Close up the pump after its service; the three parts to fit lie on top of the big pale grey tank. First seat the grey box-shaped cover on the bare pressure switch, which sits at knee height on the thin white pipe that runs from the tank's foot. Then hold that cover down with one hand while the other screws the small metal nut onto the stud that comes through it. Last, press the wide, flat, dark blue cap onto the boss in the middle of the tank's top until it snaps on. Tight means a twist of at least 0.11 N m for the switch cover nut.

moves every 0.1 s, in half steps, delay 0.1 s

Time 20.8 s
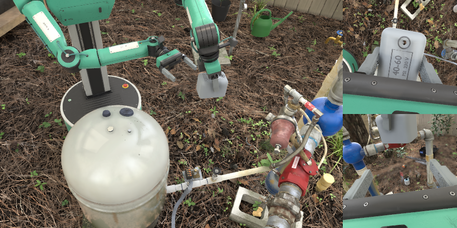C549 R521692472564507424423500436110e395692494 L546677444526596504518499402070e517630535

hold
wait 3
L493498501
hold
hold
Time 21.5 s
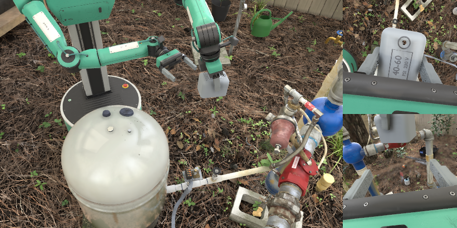C549 R521692472564507423423500436110e395692494 L546677444527596504518499402070e517630535

L497496503
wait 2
R496502501e503504500 L497500503e490510490
R496510501e503512500 L497508503e490518490
R497518500e504522502 L497520503e490526490
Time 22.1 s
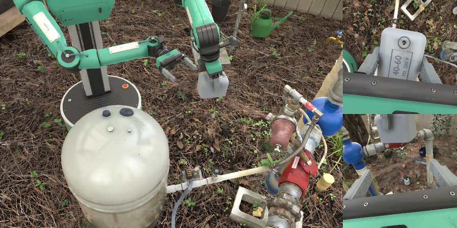C549 R520693472564507423423500436110e395693494 L546678444527596504518499402070e516631535

R498526501e504530502 L497528503e490534490
R498536501e504538502 L497534503e490544490
R497544503e503544503 L497542503e491550492
R496550501e501546504 L497550503e494552492
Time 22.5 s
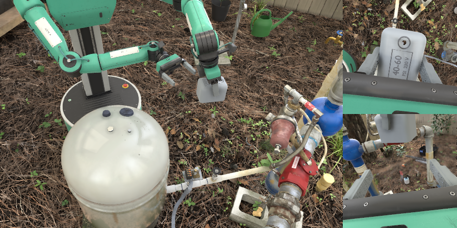C549 R521701472564507423423500436110e395701494 L546686444527596504518499402070e516639535

R496548501e501544504 L497548503e494550492
R497540500e504538502 L495538504e491544492
R498536501e504538502 L495536504e491544492
R498536501e504540502 L497538503e491544492
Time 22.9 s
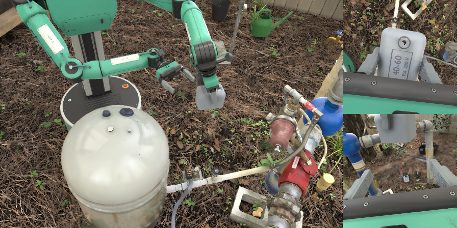C549 R521710472564507423423500436110e395710494 L546696444527596504518499402070e517648535

R497540503e503542503 L497540503e491546492
R496540501e503540500 L497538503e491546492
R496540501e503542500 L497540503e491548492
R497542500e504544502 L497542503e491548492
